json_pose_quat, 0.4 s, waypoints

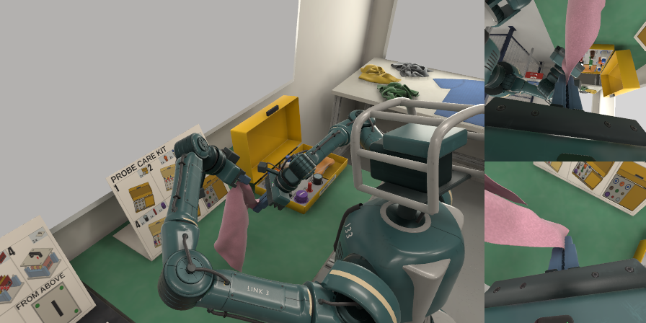R 448 -67 963, 53 27 -80, 63 -76 16, 2. L 424 36 1144, -22 -68 -70, 95 -31 1, 2. Base. Camera -57 705 1753, 49 -67 -56, -81 -59 0
{"right": {"position": [0.448, -0.067, 0.963], "rotation": [0.029, -0.885, -0.345, -0.311], "gripper": 0.002}, "left": {"position": [0.424, 0.036, 1.144], "rotation": [0.230, 0.747, 0.541, -0.311], "gripper": 0.002}, "base": [0.000, 0.000, 0.000]}

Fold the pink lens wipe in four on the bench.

{"right": {"position": [0.429, -0.099, 0.990], "rotation": [-0.020, -0.872, -0.421, -0.250], "gripper": 0.000}, "left": {"position": [0.422, 0.046, 1.137], "rotation": [0.240, 0.735, 0.552, -0.313], "gripper": 0.000}}
